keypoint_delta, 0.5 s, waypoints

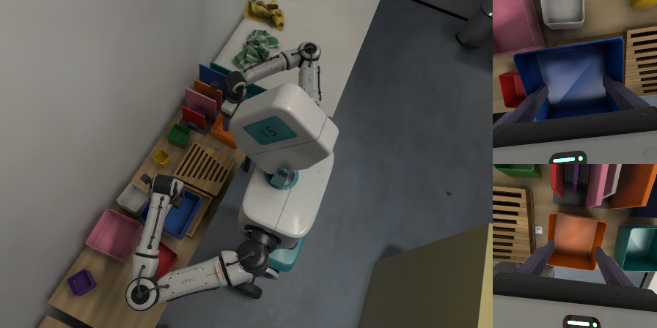R 57 1204 781, 0 100 0, 47 0 88, 91. L -154 1182 358, -1 100 0, 41 0 91, 122. Base. Camera 2172, 9 90 43, 99 -10 0

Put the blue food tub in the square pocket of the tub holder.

R500500501500500499500501499 L524540548504500505496500495
